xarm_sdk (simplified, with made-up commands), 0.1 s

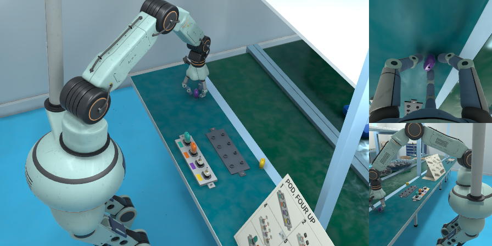R 493 287 25, 0 0 -100, 95 -30 0, 37, tips 0 -27 147, 23 13 147, -23 13 146. Base. Camera -189 -1161 1348, 29 67 -69, 92 -39 1
arm.set_servo_cartesian([492.8, 286.7, 24.8, 179.9, 0.1, 72.4])
arm.set_gripper_position(221)
arm.move_thumb(0.0, -26.9, 147.0)
arm.move_index(22.9, 13.0, 146.8)
arm.move_middle(-22.5, 13.4, 146.2)
base.move(0.0, 0.0, 0.0)

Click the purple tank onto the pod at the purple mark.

arm.set_servo_cartesian([492.6, 286.9, 24.5, 179.9, 0.1, 72.4])
arm.set_gripper_position(206)
arm.move_thumb(0.0, -23.9, 147.0)
arm.move_index(20.4, 11.4, 146.9)
arm.move_middle(-21.1, 12.4, 146.7)
